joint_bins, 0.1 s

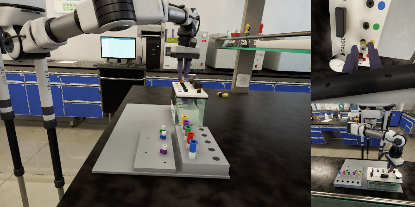R joints 11 104 -88 86 105 -92 -54, 710 306 179, -1 0 -100, -77 -64 0, 20. Torso joints 657. Base. Camera 845 -494 302, -29 91 -30, 95 31 4

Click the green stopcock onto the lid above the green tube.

133 133 130 131 133 126 126 47 128 128 128 128
